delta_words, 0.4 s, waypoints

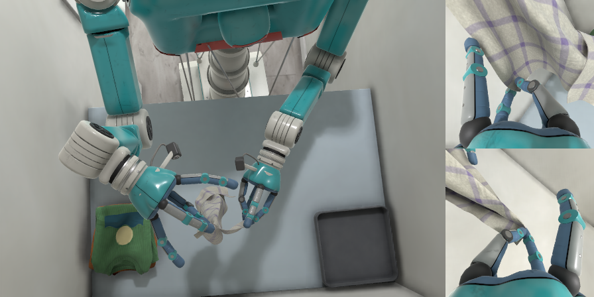R -28 586 -44, 83 18 -53, 5 -97 -24, 0, tips 0 6 120, 76 0 121, 0 9 127, -75 0 122. L 53 816 -48, -39 11 -91, -92 0 40, 0, tips 0 -2 122, 81 0 120, 0 -8 125, -75 0 122. Base. Camera 1932, 0 99 13, 100 0 0

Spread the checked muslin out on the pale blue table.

R left 3 down 2 near 3 cw 1t500527472i500500500m500452443r499500499 L right 4 up 1 near 2 tipright 2t500469469i504500497m500545446r500500500
